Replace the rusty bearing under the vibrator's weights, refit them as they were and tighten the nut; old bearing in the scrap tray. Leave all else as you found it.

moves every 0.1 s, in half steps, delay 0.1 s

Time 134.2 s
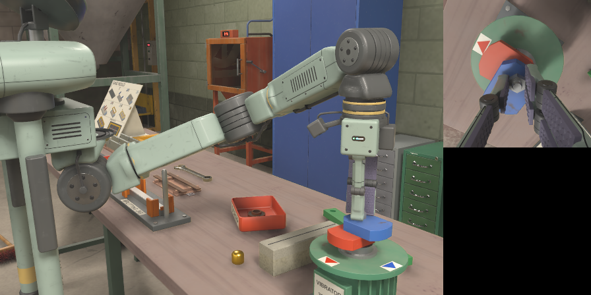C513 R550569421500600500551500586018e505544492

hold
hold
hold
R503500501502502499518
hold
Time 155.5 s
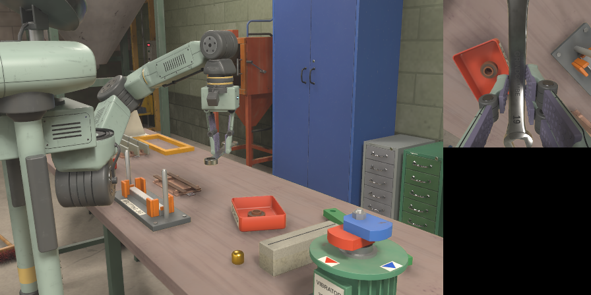C513 R494566529500600499402500522019e417539568

R478498607500482500500e435498494
R477500605501482502500e441488486
R477498605503482501500e454496490
R479498604502482499500e468510499
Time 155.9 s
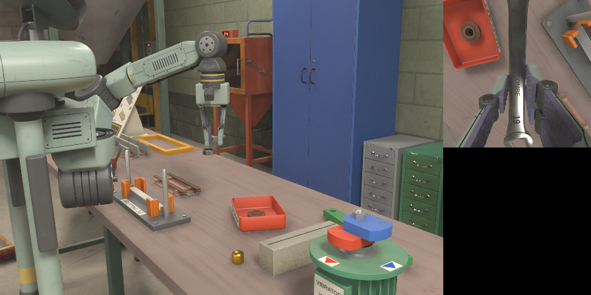C513 R488566553500600499400500508019e405539567

R478500607502482499500e478512501
R478500607503482501500e477494492
R479500604503482501500e484480486
R479498604502482499500e494486492
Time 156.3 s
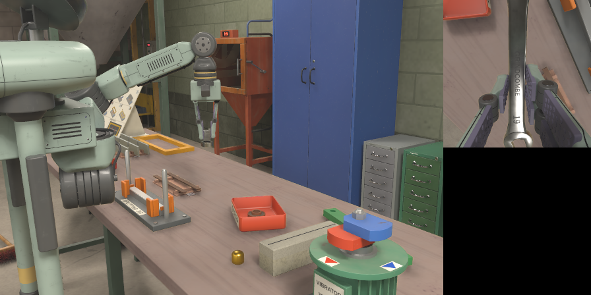C513 R483566576500600499400500495019e400538566

R479498606502482499500
R479498606503482501500
R480500603503484501500
R479500606502482499500
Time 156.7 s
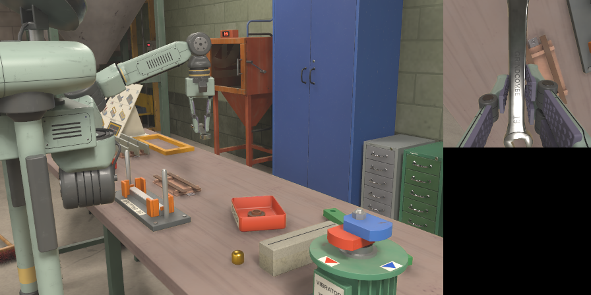C513 R478566599500600499402500481019e402539566

R479500606502482499500
R479504606503482501500
R482512602503482501500
R483528600503482501500
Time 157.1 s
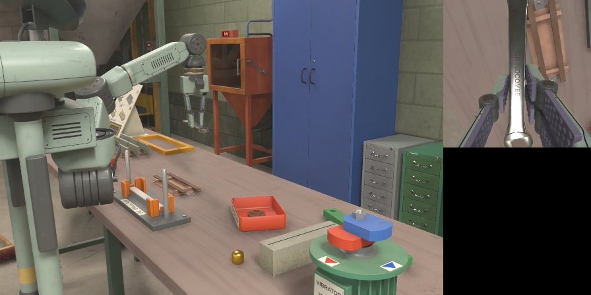C513 R473567623500600499405500468019e411540569

R484546590503484501500
R488568572503484501500
R493588556503482501500
R499600532503482501500
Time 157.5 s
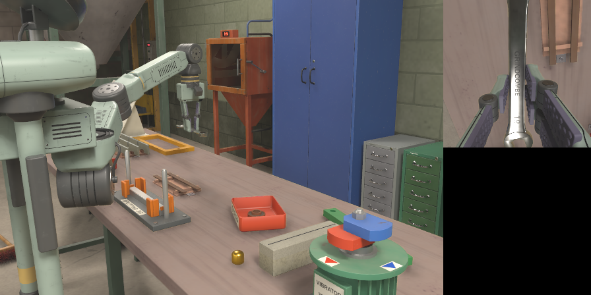C513 R469579641500600499410500456019e419547572

R500606518500482500500
R503604505500488500500
R503600501500492500500
R502584499
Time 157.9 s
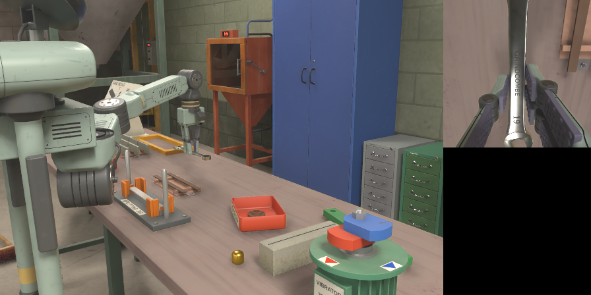C513 R469602644499600500416499446019e414559574

R502556499
R501528497
hold
R500498500
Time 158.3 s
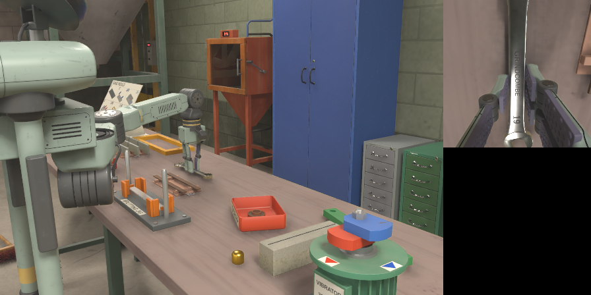C513 R469613644500600500416500445019e412563575

hold
R500500500
R500506500
R500514500502500499520
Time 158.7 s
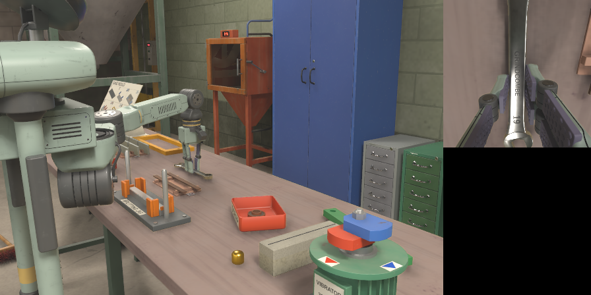C513 R469613644500600500416499445019e412563575

R500510500
hold
R500500500
hold
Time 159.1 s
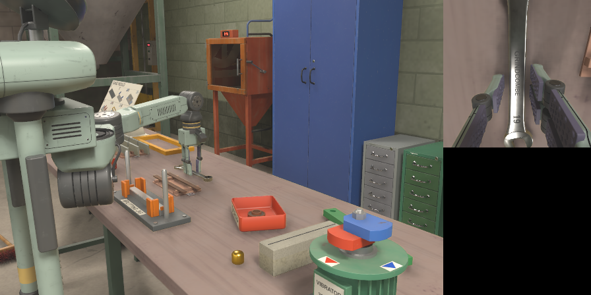C513 R469615644500600501416500445039e411564575

hold
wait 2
R500490500
R500476500
R500454500
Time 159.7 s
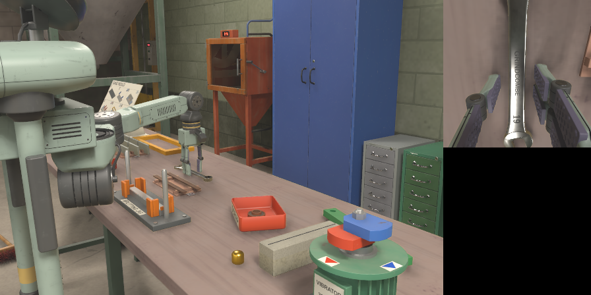C513 R469613644500600500416500445039e411563575

R500434500498500501530
R500416500
R500410500500500500500
R502412499
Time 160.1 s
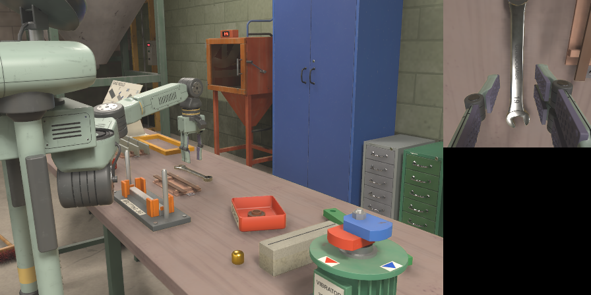C513 R469598644500600500416500445048e416554574

R499424498
R500448500
R500468500
R500488500
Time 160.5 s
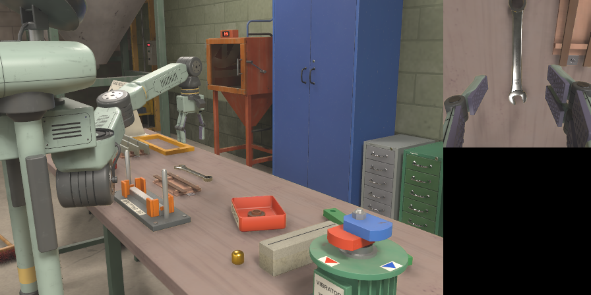C513 R469583644500600500416500445069e421548572

hold
R500500500
hold
hold
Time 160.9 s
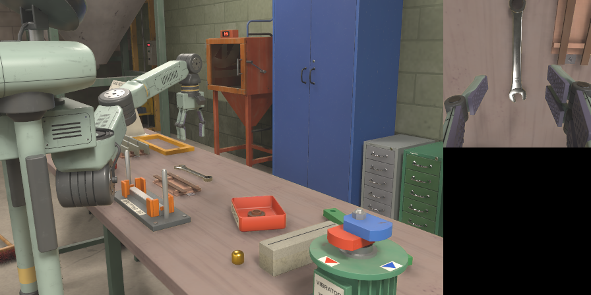C513 R469583644500600500416500445069e421548572

hold
hold
hold
hold
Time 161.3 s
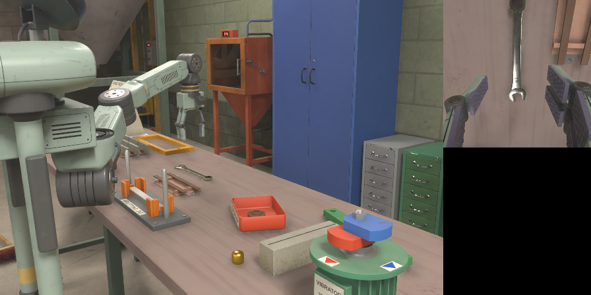C513 R469582644500600500416500445069e421548572

hold
hold
hold
hold
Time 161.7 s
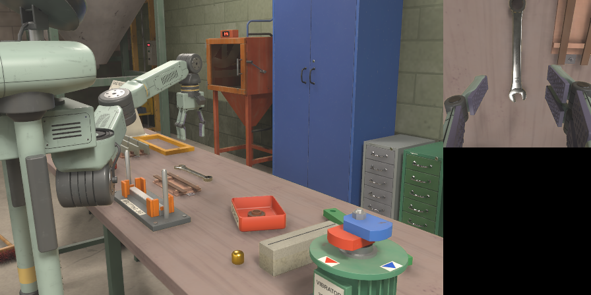C513 R469582644500600500416500445069e421548572

done
